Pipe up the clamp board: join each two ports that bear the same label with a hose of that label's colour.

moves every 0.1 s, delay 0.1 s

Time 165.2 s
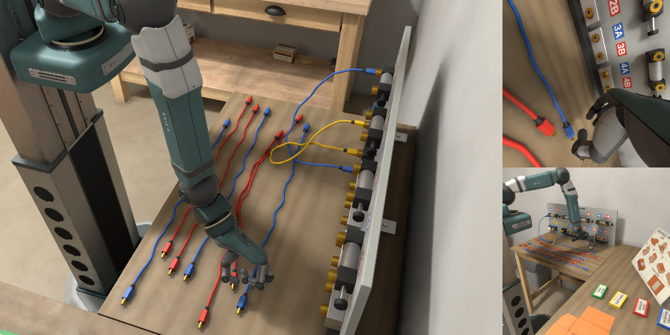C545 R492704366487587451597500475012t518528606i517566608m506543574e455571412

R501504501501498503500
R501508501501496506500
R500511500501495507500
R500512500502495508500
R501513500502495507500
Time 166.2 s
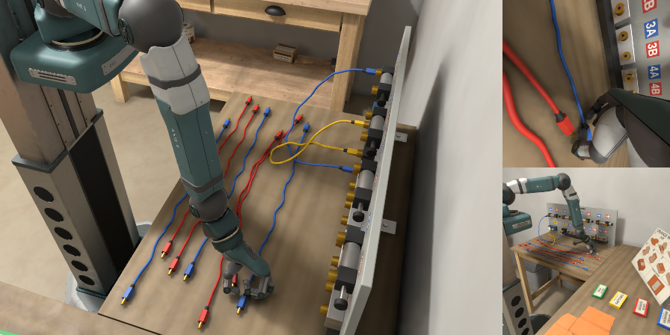C545 R492715366479585452598516486012t518528606i517566607m506543574e457579411

Ri500500501
hold
Rt500505500i500496501
R499503501
R499504501i501495500
Ri501495500
Rt500502500i501495500
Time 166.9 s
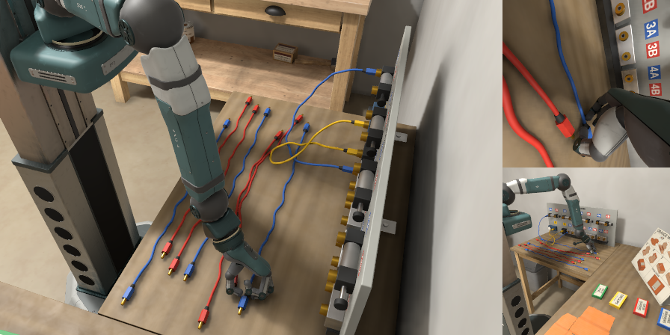C545 R492715366480585452598515486006t518532606i518563608m506543574e457579411

hold
R497504500t500502500i500496501
Rt500502500i500496501
Rt500503500i500496501
Rt500503500i500496501
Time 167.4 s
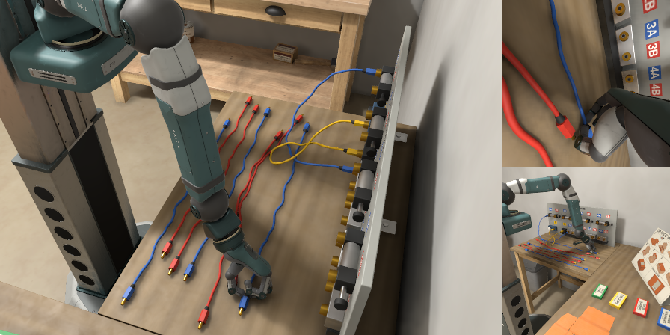C545 R492715366480585452598515486001t518535606i518558607m506543574e457580411

Rt500502498i500497499
Rt501511492i502489493m500500498
Rt503521486i504481487m500500497
Rt504524484i505479485m500500497
Rm500500497
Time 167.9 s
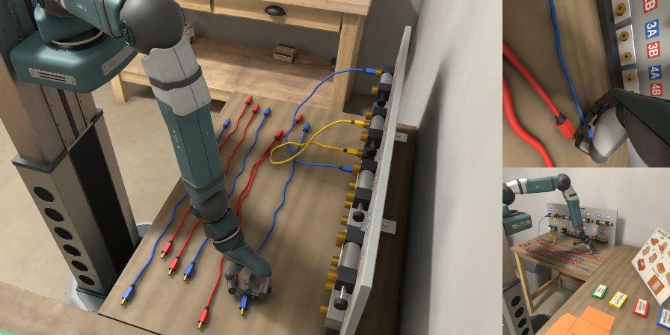C545 R492715366480585452598515486000t518535606i519556606m506543572e457580411

Rt503521486m500500497
Rm500500497
Rm500500497
hold
Ri505479486m500500497
hold
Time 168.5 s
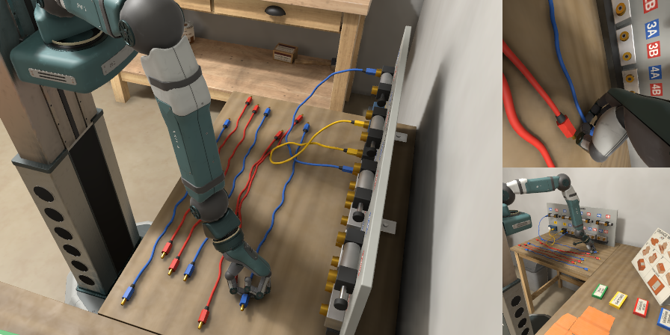C545 R492715366480586452598515486000t518539605i519555606m506543567e457580411

Rt503521486m500500497
hold
hold
Rt503522485i505478485m500501499
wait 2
R497493498
R497483496
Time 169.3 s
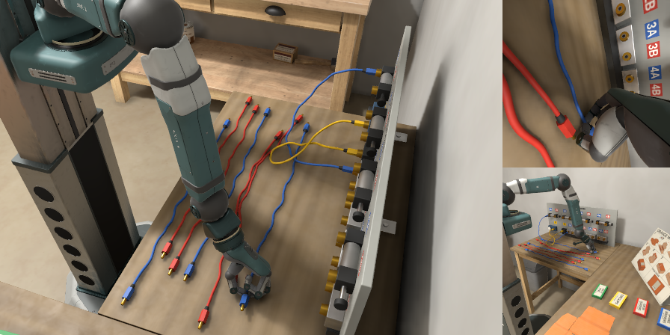C545 R492715366480586452598515486000t518539605i519555607m506544563e457580411

R498474492500501500500t503522485i505479485m500501499
R497470490499501499500t503518488i504482488
R497469484497501499500t502515491i503485491m500501498
R498470478496501498500t501511494i502488494
R498471473495502498500
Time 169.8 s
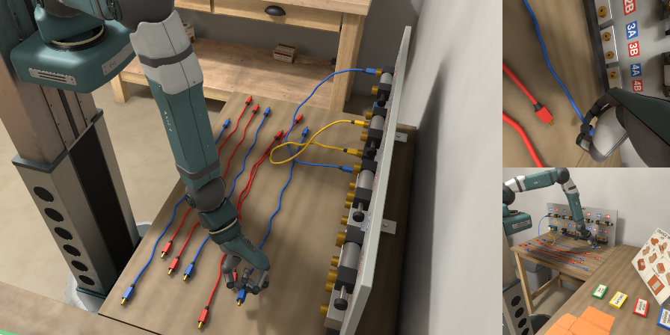C545 R491702362479585451598514484000t518538606i519555608m506545562e454568411

R497471471494502498500i502488493m500500501
R497471470494502498500
R497471470493502498500
R497471471493501498500
R497471471493501498500
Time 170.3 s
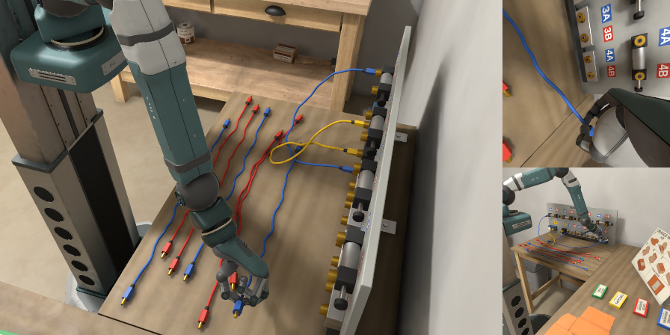C545 R490686346481580443598508480000t517537606i519554608m506545562e448560410

R497471470493502498500
R497472470494501498500
R497472471493501499500
R498473473493501499500
R498477477495501499500
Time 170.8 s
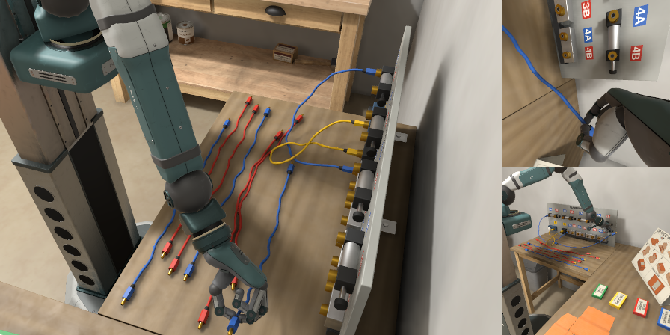C545 R489670330482573434597503477000t517537606i519554608m506545562e442555409

R498482482496501499500
R499490490
hold
R500500500
hold
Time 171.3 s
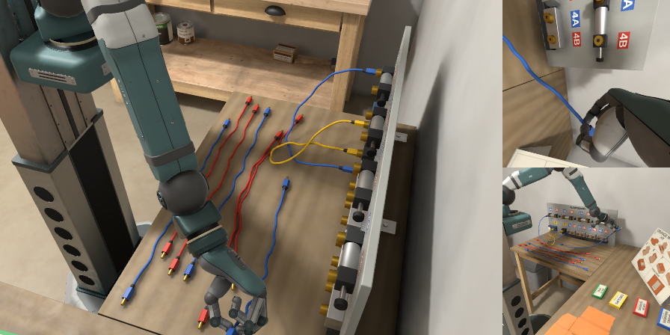C545 R488662322482569430597500476000t517537606i519554608m506545562e440553409

hold
R505501506500497503500
R512502514501494506500
R519502526502491508500
R523504535503489509500
R526504540502487510500
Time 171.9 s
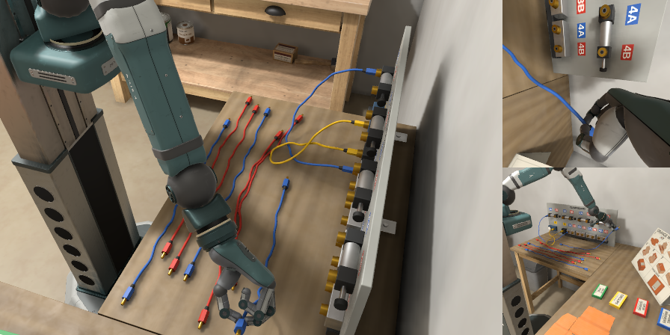C545 R492663328483569429598508484000t517537606i519554608m506545562e443552411

R526505542502486510500
R526505542502486510500
R526505541502485511500
R526505539502485511500
R525506538502486510500
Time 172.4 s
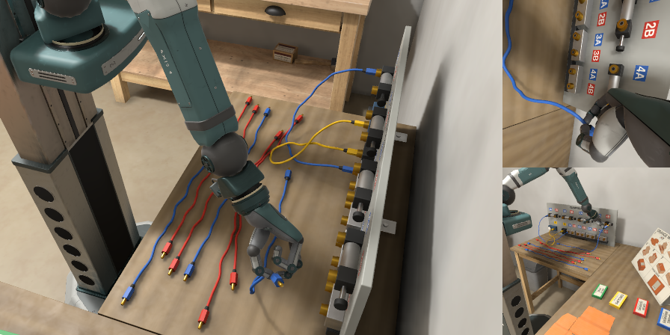C545 R506666350488568428596527510000t517537606i519554608m506545562e450548420

R523506536502486510500
R522506534501485510500
R521507531501485510500
R520508530501486511500
R518509529502486511500
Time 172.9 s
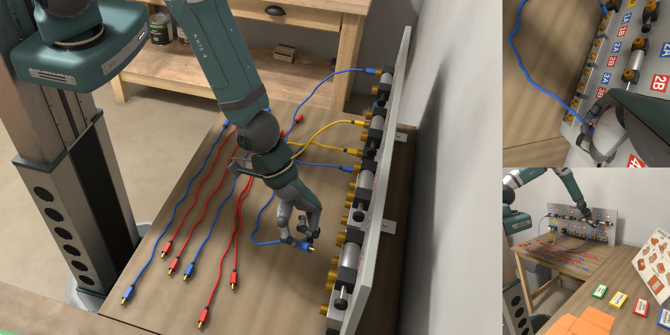C545 R518669368495568427583544535000t517537606i519554608m506545562e457549427

R516510528501486510500
R513513526501486510500
R509517525501486511500
R504521525502485511500
R498526524502486511500
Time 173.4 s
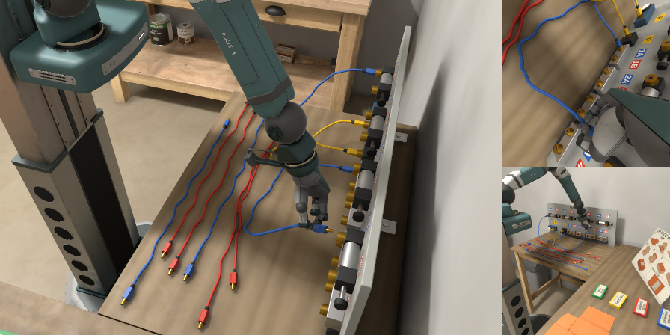C545 R526676382501569428560557556000t517538606i519554608m506545562e464553432

R493531522502486511500
R490535521502486511500
R494536518502487510500
R500534513502489508500
R510526505502493505500t502514493i503487492
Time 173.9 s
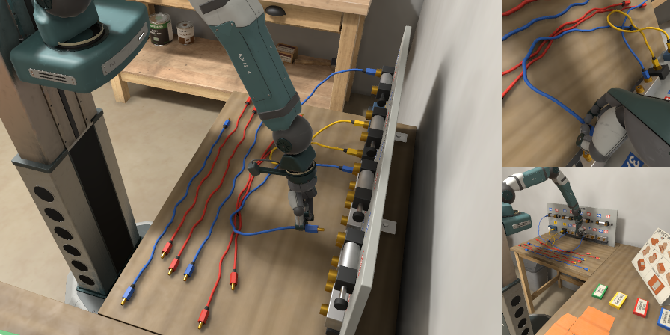C545 R524693394505572431531564570000t517538606i519554608m506545562e470564434

R517515498t502516491i503485490
R512506496t503518489i504483488
R504502498t503520487i504481486
R500500500i504481486
Rt502516490i503484489m500500499
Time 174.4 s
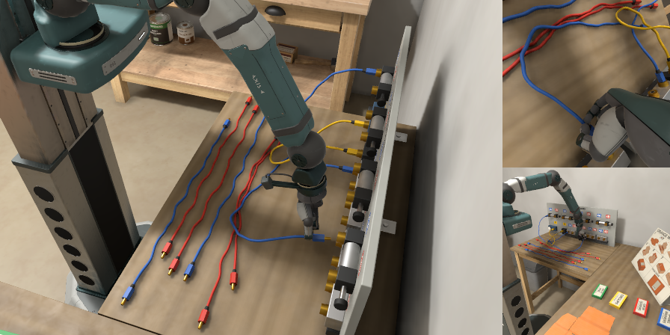C545 R528701394506574433523565573000t517538606i519554608m506545562e473574434

Rt502512493i502488492
hold
Rm500500501
hold
R501499500500500500500
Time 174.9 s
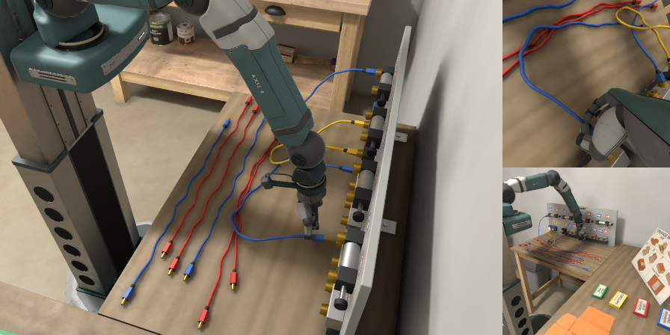C545 R528701394506574433524565573000t518538606i520554608m506545561e473574434

R503498497500501500500
R505497495501502501500
R505498496
R504499498
R503500499
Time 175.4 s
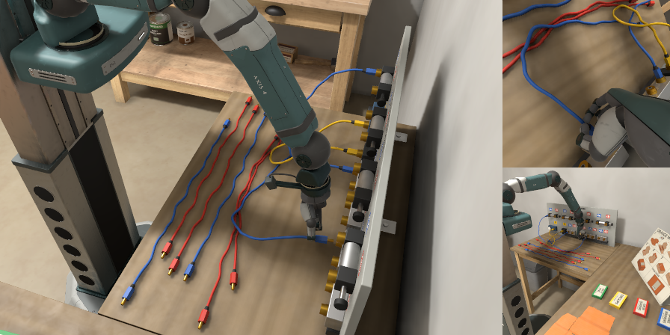C545 R530700392504574433524564573000t518538606i520554608m506546562e474575434

R503500499
R505500499
R506500498
hold
Rt502515491i502486490
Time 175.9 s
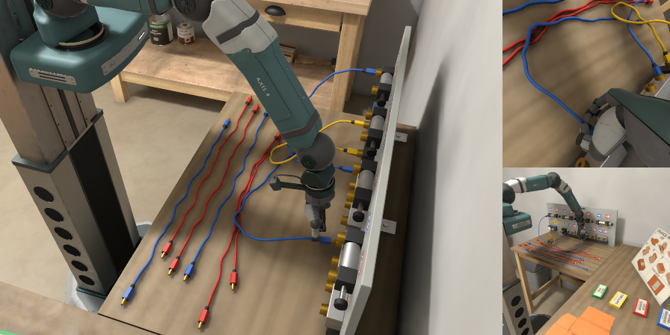C545 R532700392504574433524564573000t518538606i520554608m506546562e474577434

Rt502517490i502483489
Rt502519488i503481487
Rt503521486i504480485
Rt504523483i505478482
R503498500t504524482i505477481
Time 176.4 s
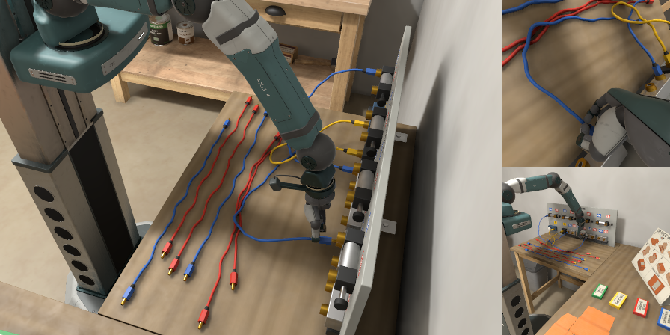C545 R532700392504574433524564573000t517538606i519554609m506546562e474577434

R506497501
R510495503
R513494500
R514495497
R514495495
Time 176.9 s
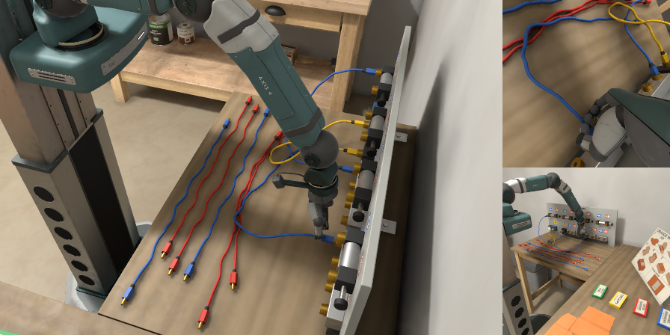C545 R534699393503575434524564573000t518538606i519554608m506546562e474578434

R515495495
R515496495499500498500
hold
hold
hold
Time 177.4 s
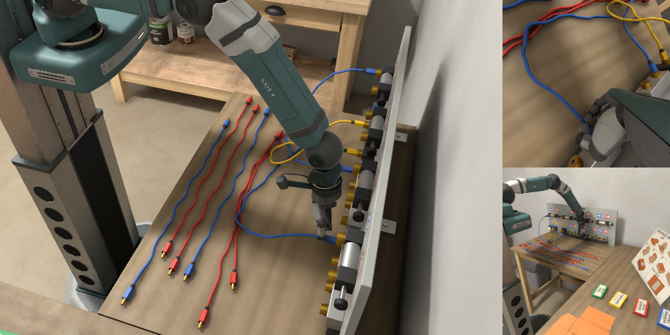C545 R535699392503575434524564573000t519538606i519555609m506546562e475579434

R508496498
R505497499
R501498500
R498499501
R498499502
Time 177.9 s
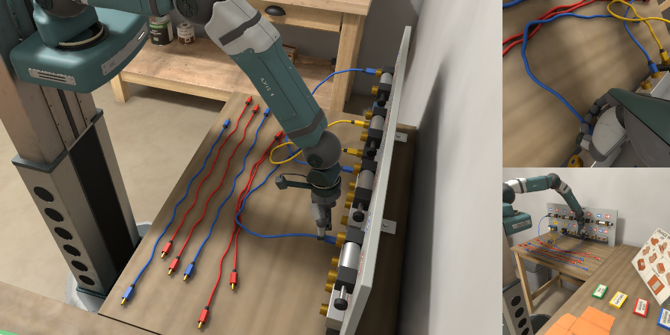C545 R535699392504574433525564573000t518538606i519554609m506546562e475578434

hold
hold
Rt503524483
R498499502t502517489i503484487m500499503
Rt500503497i500499495m500499506
R498498503t500491501i499510499m500498509
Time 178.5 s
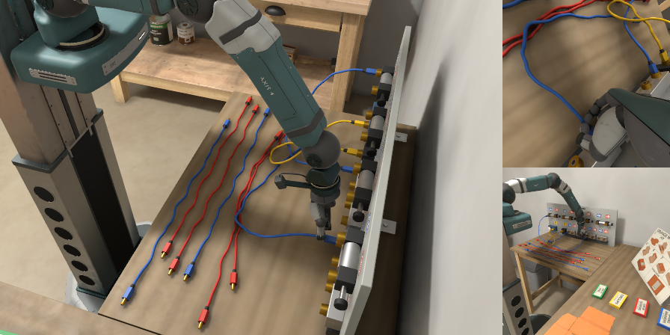C545 R535699392504574433525564573000t518538606i519554609m506545563e475578434

R498491509500499500500t499488502i498512499m500501507
R499483515t500488503i498511501m500500506
R500484514501505498500t500495500i499505501m500499503
R500489511502513496500i500501500m500500501
R500493509502517494500t500501498i500499500m500500501
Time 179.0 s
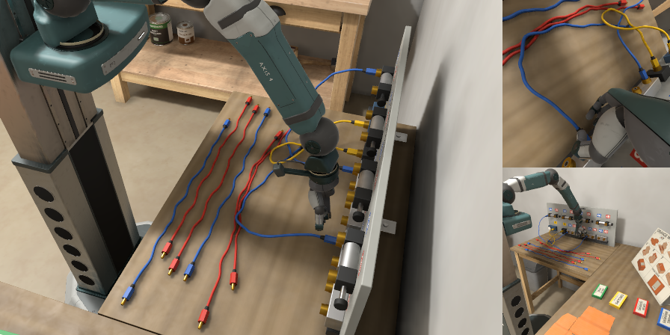C545 R534694397504575433527563572014t517526608i517567608m506544573e474571437

R499495509502517494500t500501499
R497495512503517494500
R495497516504518494500
R493497520504518493500
R491498523504517493500
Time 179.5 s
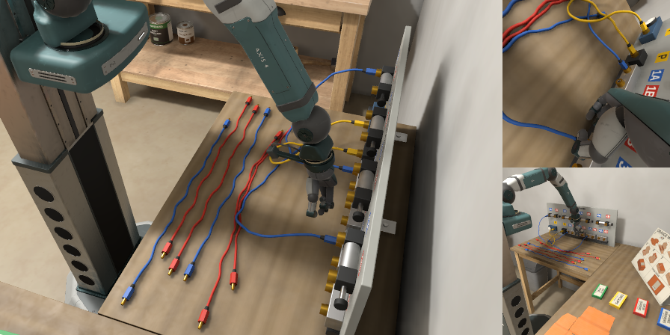C545 R533691404491578438556555562013t517528606i517566608m506544574e473565440

R490498523504517493500
R490498524505517493500
R490498524506517493500
R490498524506516493500
R490498524506516493500
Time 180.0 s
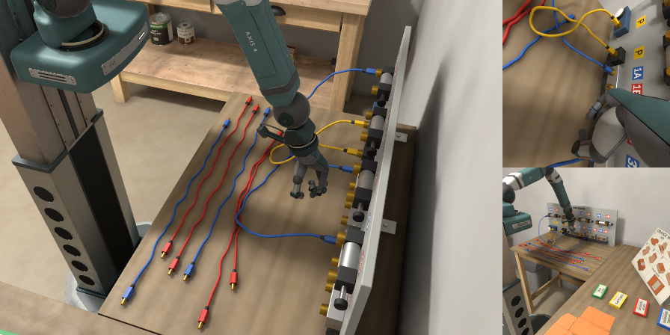C545 R527690416484585449580541544013t517528606i517566608m506544574e472557444

R490498524507516493500
R489498524507516493500
R490498523507516493500
R490498523508516493500
R489498524508515493500
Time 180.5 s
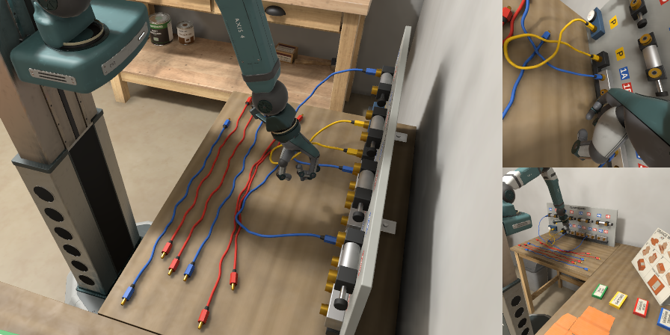C545 R521690430483592466594525521013t517528606i517566608m506544574e471552449

R489498524508515493500
R489499524509515493500
R489499524510515493500
R489499523510515493500
R489499521510514493500
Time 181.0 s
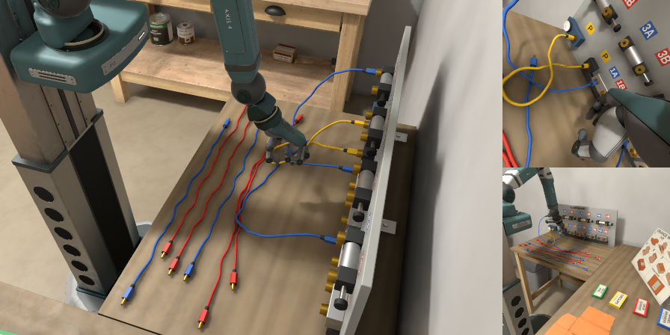C545 R516689443489598486599511496013t517528606i517566608m506544574e471549454

R490500520510514493500
R491502517510514493500
R492504514511514493500
R494506510511514493500
R495507507511514493500
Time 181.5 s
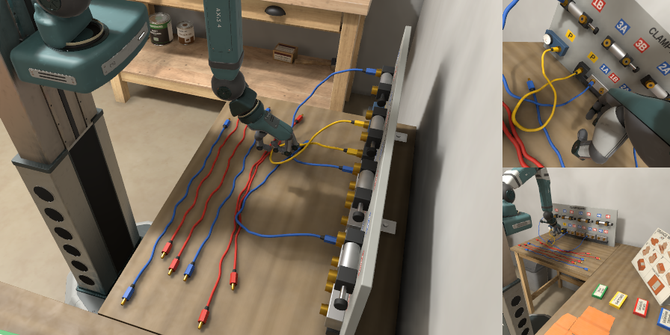C545 R511690454501600506596501471013t517528606i517566608m506544574e472550458

R495508505511514494500
R496508503511514494500
R496509501511514494500
R497510500511514493500
R497512501511513493500
